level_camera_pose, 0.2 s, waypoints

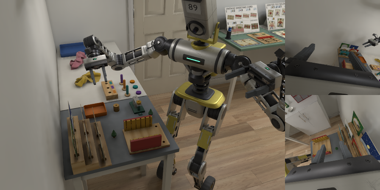R -208 592 1018, 26 69 -68, -96 12 -24, 45. L 324 420 695, -94 23 -26, -27 -1 96, 110. Base. Camera 919, 0 55 83, 100 0 0
R448648505526569432404512476045 L581605424406523474473499596110 B500500500

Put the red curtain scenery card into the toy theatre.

R439658503523578441404509475036
